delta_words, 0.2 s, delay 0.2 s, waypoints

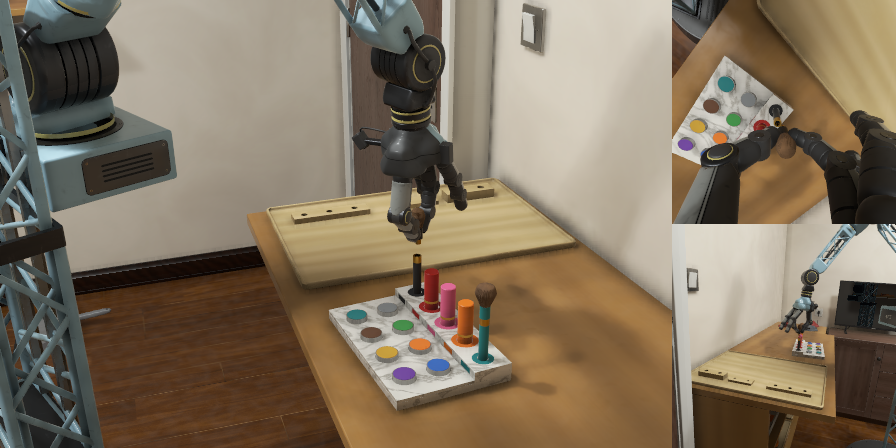R 112 536 1194, 6 99 10, 54 -12 83, 7, tips 0 -16 175, 30 95 176, 0 14 177, -30 99 175. Camera 690, -2 41 91, 100 4 0

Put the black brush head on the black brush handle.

R down 3 near 4 tipaway 0 close 7t500531482i500501499m500453468r500500500
